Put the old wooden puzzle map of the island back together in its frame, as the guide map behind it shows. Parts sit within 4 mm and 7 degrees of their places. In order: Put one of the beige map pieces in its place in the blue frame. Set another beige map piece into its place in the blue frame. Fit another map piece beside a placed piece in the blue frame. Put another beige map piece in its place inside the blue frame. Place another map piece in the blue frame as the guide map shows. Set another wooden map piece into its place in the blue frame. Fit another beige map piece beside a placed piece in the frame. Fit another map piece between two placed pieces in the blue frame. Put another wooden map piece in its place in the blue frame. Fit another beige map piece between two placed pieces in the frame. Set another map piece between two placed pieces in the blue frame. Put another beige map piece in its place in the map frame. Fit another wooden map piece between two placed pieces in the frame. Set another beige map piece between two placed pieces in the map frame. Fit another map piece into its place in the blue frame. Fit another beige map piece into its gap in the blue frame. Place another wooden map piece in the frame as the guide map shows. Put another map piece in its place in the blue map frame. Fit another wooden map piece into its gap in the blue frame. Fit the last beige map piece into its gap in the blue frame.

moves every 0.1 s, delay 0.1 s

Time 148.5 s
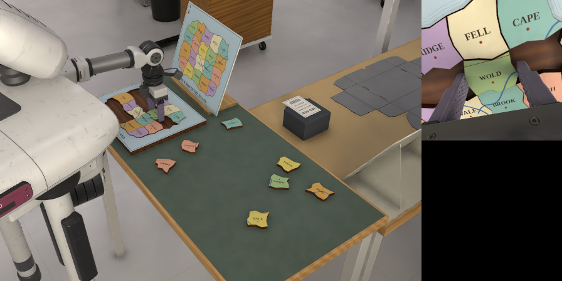C538 R451738585499600500551500414062e380675531

hold
hold
R500500500500500500510
R500500500500500500507
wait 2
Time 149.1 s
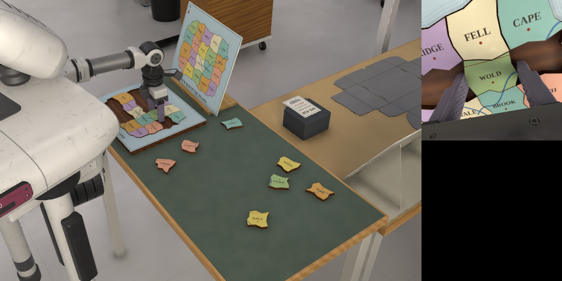C538 R451739585499600500551500414062e380675531

hold
hold
hold
hold
R500497500
